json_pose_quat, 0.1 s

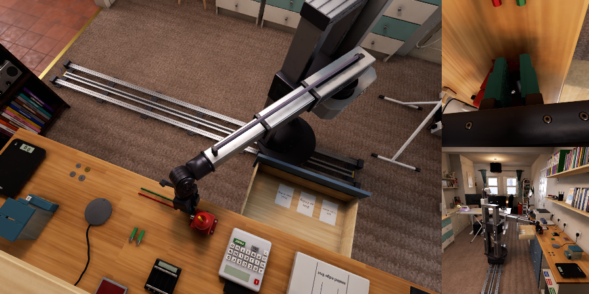R 30 -850 219, 31 -24 -92, -44 82 -36, 14. Base. Camera 184 -839 1094, -28 26 -92, 66 76 2
{"arm": {"position": [0.030, -0.850, 0.219], "rotation": [0.122, -0.252, 0.947, -0.158], "gripper": 0.014}, "base": [0.000, 0.000, 0.000]}

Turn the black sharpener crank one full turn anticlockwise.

{"arm": {"position": [0.037, -0.862, 0.212], "rotation": [0.105, -0.250, 0.958, -0.094], "gripper": 0.011}}
